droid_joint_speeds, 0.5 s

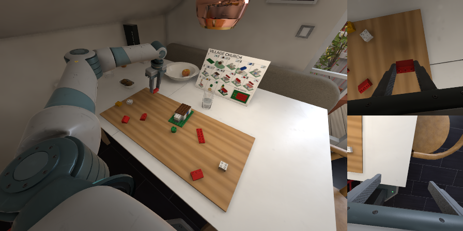R joints 136 60 -106 125 -58 98 -116, 420 -310 331, 0 0 -100, 0 -100 0, 128. L joints 96 64 -99 79 79 -90 104, 627 616 110, 1 24 -97, 100 -2 0, 47. Torso joints 597. Base. Head 38 43. Camera 119 52 577, 57 45 -69, 62 -78 0

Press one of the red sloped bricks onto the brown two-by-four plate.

[0.00, 0.00, 0.00, 0.00, 0.00, 0.00, 0.00, 0.00, 0.02, -0.17, 0.02, 0.42, 0.09, -0.16, 0.68, 0.71, 0.001, 0.000, 0.000, 0.000, 0.00, 0.00]
